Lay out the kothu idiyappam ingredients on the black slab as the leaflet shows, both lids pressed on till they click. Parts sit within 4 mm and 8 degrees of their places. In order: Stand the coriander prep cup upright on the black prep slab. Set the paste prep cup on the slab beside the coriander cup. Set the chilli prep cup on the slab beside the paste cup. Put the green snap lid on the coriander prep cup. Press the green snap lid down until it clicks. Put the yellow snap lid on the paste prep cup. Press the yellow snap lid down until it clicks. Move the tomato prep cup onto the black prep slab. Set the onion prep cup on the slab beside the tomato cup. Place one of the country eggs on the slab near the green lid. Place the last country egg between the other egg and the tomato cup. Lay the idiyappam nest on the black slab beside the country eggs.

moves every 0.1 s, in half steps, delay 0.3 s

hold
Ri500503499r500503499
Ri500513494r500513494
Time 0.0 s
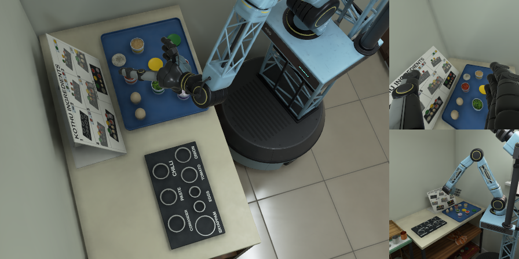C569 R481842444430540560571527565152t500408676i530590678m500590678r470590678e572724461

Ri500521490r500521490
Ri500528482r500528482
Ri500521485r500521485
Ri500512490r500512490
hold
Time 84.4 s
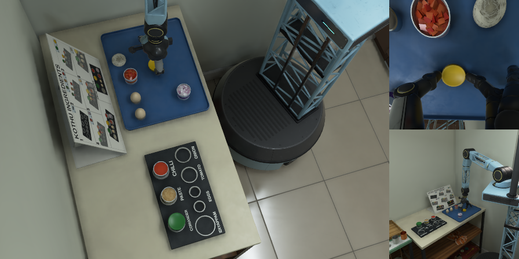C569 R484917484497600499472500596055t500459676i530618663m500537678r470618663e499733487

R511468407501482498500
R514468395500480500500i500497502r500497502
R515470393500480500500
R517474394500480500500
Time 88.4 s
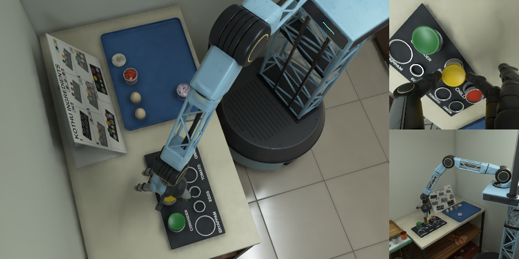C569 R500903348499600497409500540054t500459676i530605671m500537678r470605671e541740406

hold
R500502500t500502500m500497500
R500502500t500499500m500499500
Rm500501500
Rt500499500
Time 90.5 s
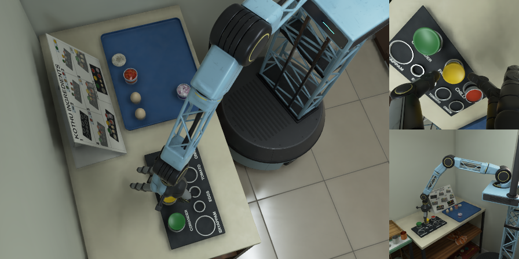C569 R500902348499600497409500540066t500454676i530620661m500543678r470623658e541739405

Rt500507500m500493500
Rt500510500m500490500
Rt500512500m500488500
Rt500503499i500500501m500495499r500499501
Rt500511498i500495504m500484496r500495504
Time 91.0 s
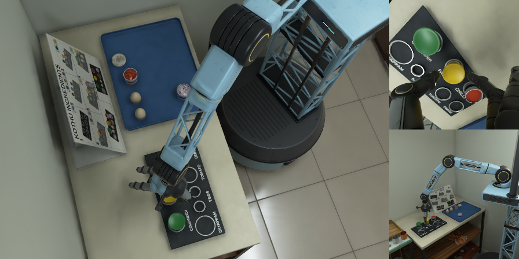C569 R500902348499600497409500540062t500456676i530624658m500541678r470625657e541739405

Rt500501500i500500501m500499500r500499500
Rm500500501r500501499
Rt500508499i500502498m500489498r500499501
Rt500500501i500503497m500502501r500502498
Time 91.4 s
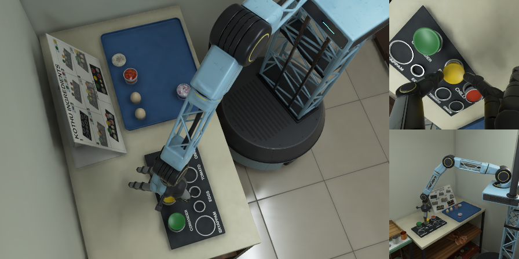C569 R500902348499600497409500540042t500465675i530625657m500530677r470624658e541739405

R499502502t500503500m500497500r500501500
Rt500498501i500505496m500508502
R500502500m500504501
hold
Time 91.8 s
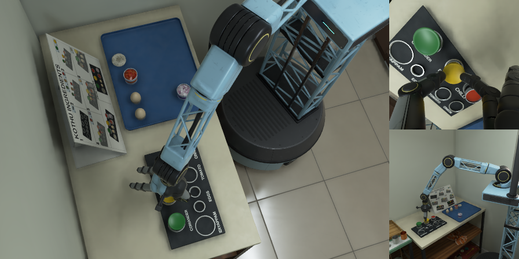C569 R500902348499600497409500540028t500470675i530621661m500522676r470622659e541739405

hold
R500502500m500501500
R500506500
R500512500
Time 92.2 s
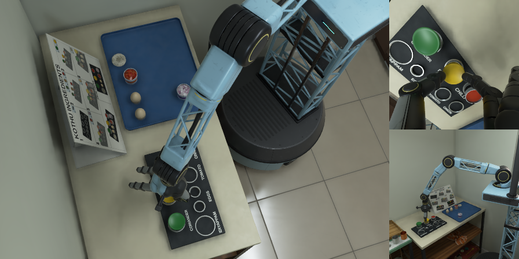C569 R500902348499600497409500540036t500469676i530625657m500529678r470625657e541740405

R502518501
R502524501m500502501
R502526501
Rm500503503
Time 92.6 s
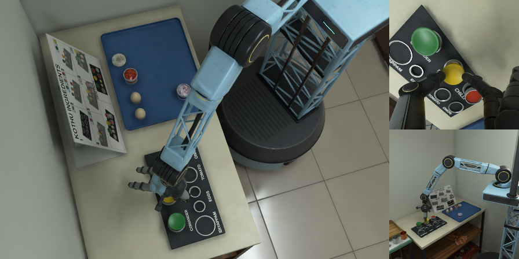C569 R500903348498600497409500541036t500469676i530625657m500528677r470625657e541740405

Rt500502500i500499501m500501502
Rt500506499i500496504m500495500r500495504
Rt500510497i500493506m500489498r500493506
R504520502t500508498i500494505m500492499r500494505
R504512500t500498500i500499500m500502501r500500501
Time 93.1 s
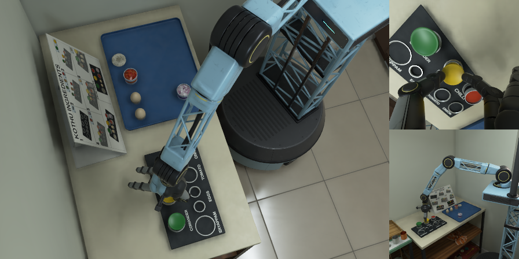C569 R500903348498600497409500541036t500468676i530625657m500528676r470625657e541741405

R504504502t500486501i500505496m500516503r500505496
R502496501t500483501i500509492m500521503r500506495
R501494503t500481501i500510492m500523503
R499496502i500505496m500516502
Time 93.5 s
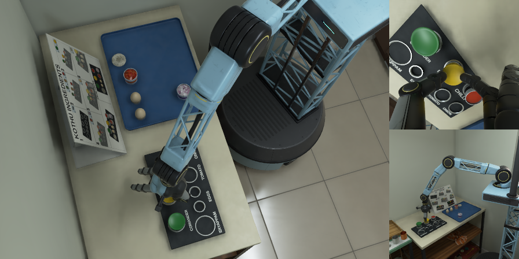C569 R500903348498600497409500540029t500471674i530616665m500524675r470620661e541741405

R500498500t500495500i500504496m500504500
Rt500499500i500501499m500499500
R500502500
R500506500t500501500m500498500
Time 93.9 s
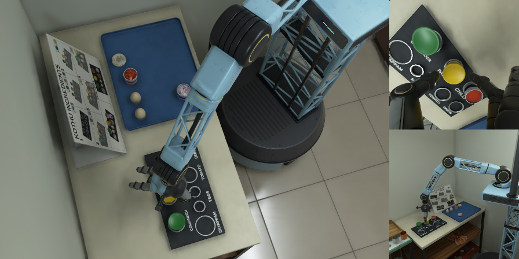C569 R500902348499600497409500540070t500453676i530624658m500547678r470625657e541740405

R500510500
R500512500
R502512501
R501512503
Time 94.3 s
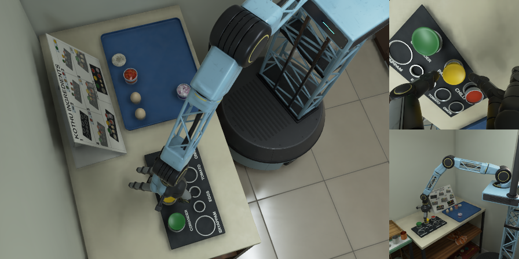C569 R500903348499600497409500540069t500453676i530625657m500545678r470625657e541740405

R499508502
R500504500
hold
hold
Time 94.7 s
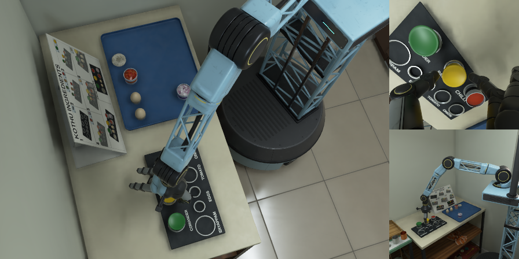C569 R500906348499600497409500540068t500453676i530625657m500544678r470625657e541742405

hold
Rt500503500m500497500
Rt500505500m500495500
Rm500495500
Rt500505500m500495500
Rt500501500m500499500
Rt500503500i500498502m500494499r500498502
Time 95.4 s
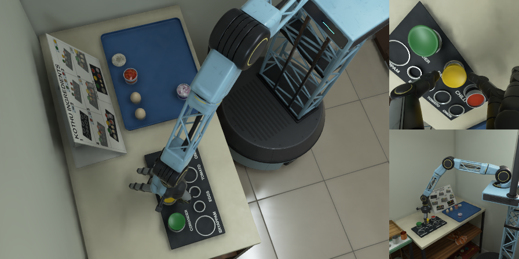C569 R500906348499600497409500540064t500455676i530625657m500542678r470625657e541743405

Rt500506499i500493506m500490498r500493506
hold
R500496500t500507499i500493506r500492506
R500488500i500492506r500492506
R500486500i500492506r500492506
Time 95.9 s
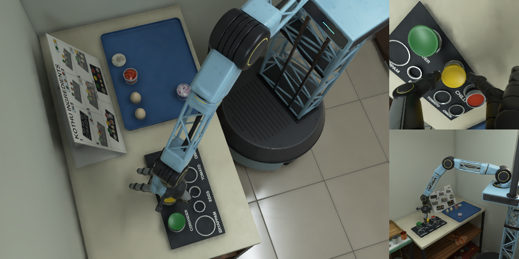C569 R500906348499600497409500540056t500458676i530623659m500538678r470623659e541743405

Ri500492506m500491499r500492505
R499498502i500492505r500492505
Rr500492505
Ri500497502r500492505
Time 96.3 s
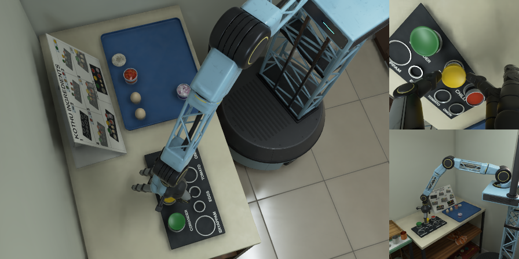C569 R500904348499600496409500540055t500459676i530613666m500537678r470613666e541741405

Ri500496502r500492504
R501504498
R500512496
R502512496i500497502r500496502
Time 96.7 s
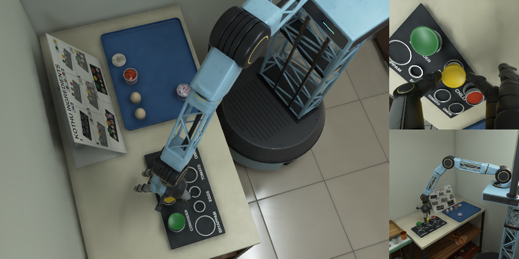C569 R500904348499600497409500540055t500459676i530606671m500537678r470604672e541741405

R501506498i500496502
R500500500
Ri500499500
Ri500499500
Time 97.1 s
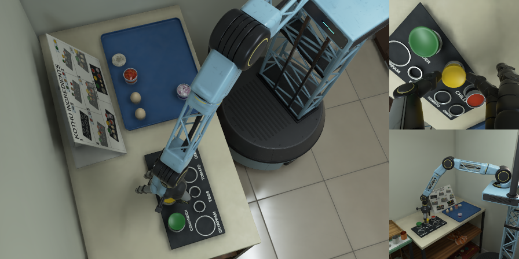C569 R500906347499600497409500540055t500459676i530602674m500537678r470597675e541743404

Rt500493501i500505498m500505501r500505498
Ri500505498
Rt500493501i500505497r500505498
Rt500495500i500505497m500503500r500505498
Rt500496499m500502499r500505497
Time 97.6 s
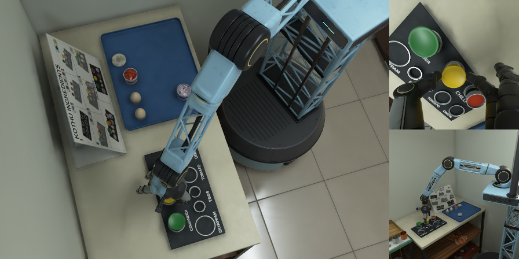C569 R500906347499600497409500540056t500459676i530599675m500538678r470596676e541743404

Rt500498499i500505497m500502499r500505497
Ri500504497m500502499r500505497
Ri500504497m500503500
Ri500504497m500503500r500504497
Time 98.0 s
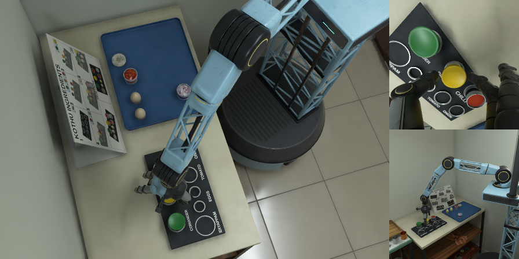C569 R500906347499600497409500540067t500452676i530607671m500543679r470603673e541743404

Ri500504497r500504497
Ri500504497r500504497
Ri500504497r500504497
Ri500504497r500504497
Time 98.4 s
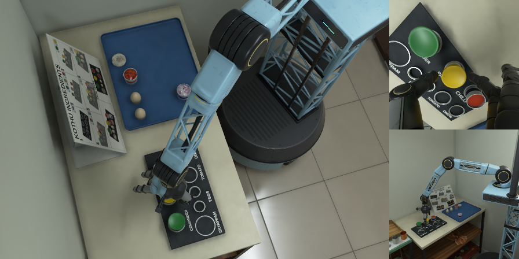C569 R500906347499600497409500540071t500451676i530611668m500545678r470608670e541743404

R500492500i500512490r500512490
R500476500r500512490
R496460516499502502500r500511491
R488454545497508507500
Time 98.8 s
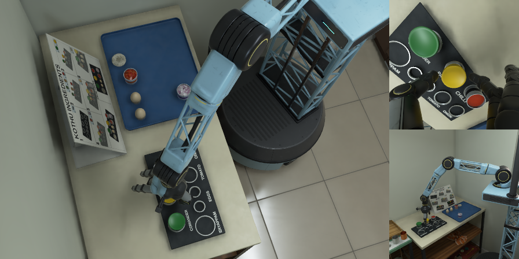C569 R500906347499600497409500540072t500451676i530616664m500546678r470613666e541743404

R479460576495514511500r500503497
R473472595495518513500r500501499
R471484605494518515500
R469490609493520517500
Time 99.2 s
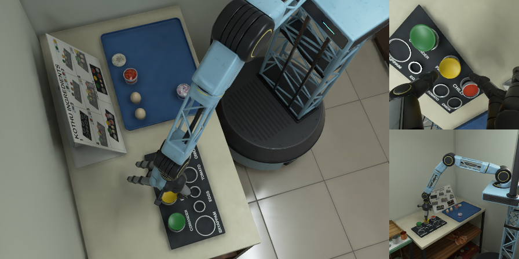C569 R499898353495600495410498544072t500451676i530626656m500546678r470625656e542735406

R472494608491520516500
R470496607491520516500
R469500609490520518500
R470500607489520517500
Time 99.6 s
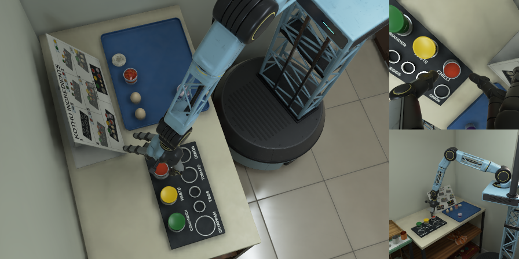C569 R492894375483598491418491556072t500451676i530626656m500546678r470626655e542723411

R472502608489518517500e471494533
R469504609487518516500e465502537
R472506608487518516500e458508543
R470506607487518516500e450512551
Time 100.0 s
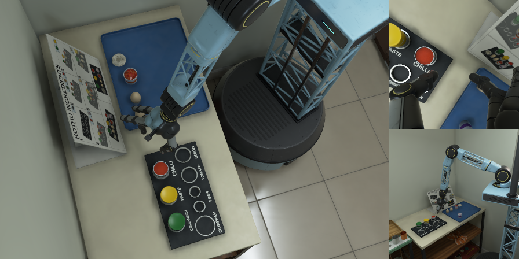C569 R485894397470594487428487568072t500451676i530626656m500546678r470626655e537718417

R470506607485518515500e445518559
R470508607485518515500
R470508607485518515500
R472510608483518515500
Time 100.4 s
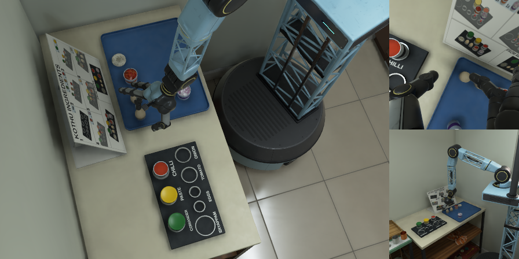C569 R479895420457589483439486578072t500451676i530626656m500546678r470626655e529719426

R469510609481516514500e438538589
R469512609481516514500e442542591
R471514603483516515500
R474514598484514513500
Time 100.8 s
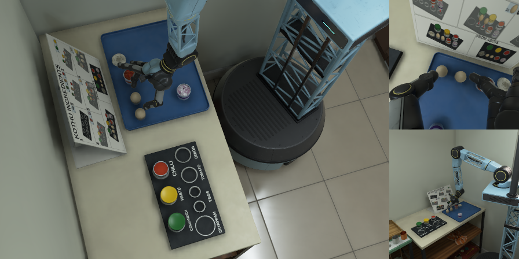C569 R472897442446582479452490587072t500451676i530626656m500546678r470626655e516724442

R478514582485510509500
R484514558489508506500
R490510533493504506500e487524529
hold
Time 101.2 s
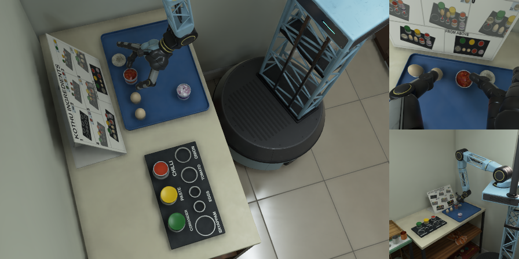C569 R466899463437574476461497592072t500451676i530626656m500546678r470626655e505733461

hold
hold
hold
hold
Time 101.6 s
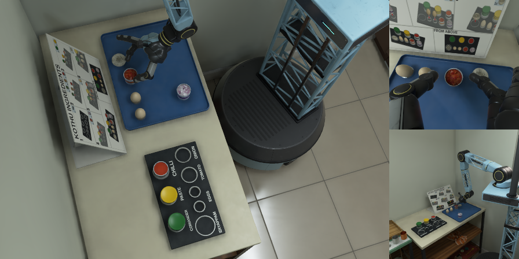C569 R464901469434571474464500593072t500451676i530626656m500546678r470626655e501738469

R496516498
R492534499500502500500
R490548498
R490552498
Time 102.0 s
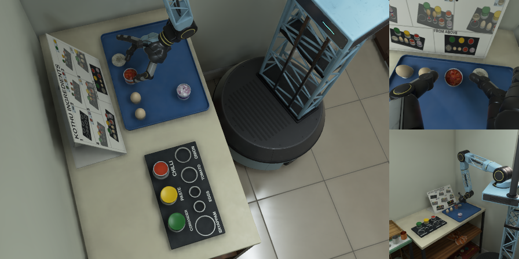C569 R464901469434571474464500593072t500451676i530626656m500546678r470626655e501738469

R494540498
R498526499
hold
hold
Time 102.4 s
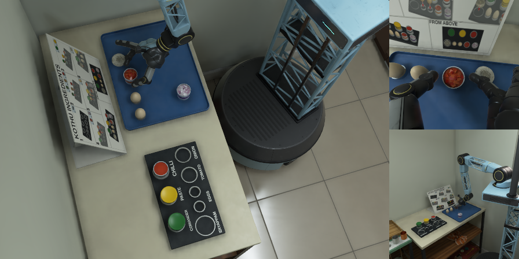C569 R462911469434571475465500594072t500451676i530626656m500546678r470626655e500747470

hold
hold
Rt500509500m500494500
hold
R500500500t500509500m500494500
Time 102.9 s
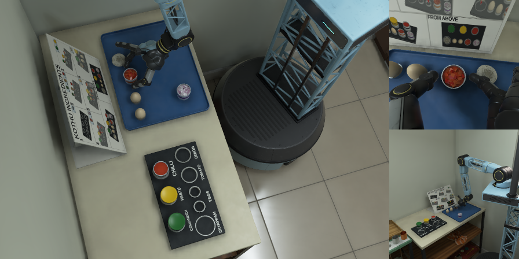C569 R462913469434571475465500594072t500451676i530626656m500546678r470626655e499750470

Rt500508500m500494500
Rt500507500m500494500
Rm500494500
Rm500495500
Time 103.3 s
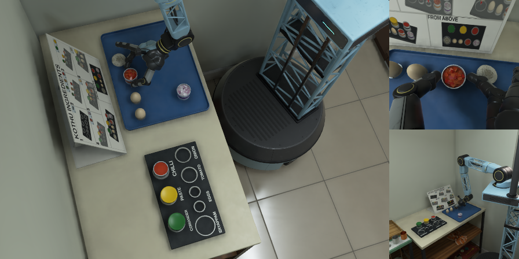C569 R462913469434571475465500594058t500459676i530626656m500541678r470626655e499750470

Rt500503500m500494500
Rt500504500
Rt500506500m500493499
Rt500507500m500492499
Rt500508499
R500498500t500508498
R500488500e502486494
R501472498e505472493
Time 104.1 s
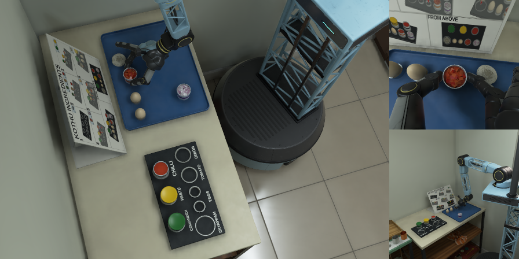C569 R462913469434571475465500594048t500465677i530626656m500536679r470626655e499750470

R502452494e508450491
R506442492
R507448490
R507464488
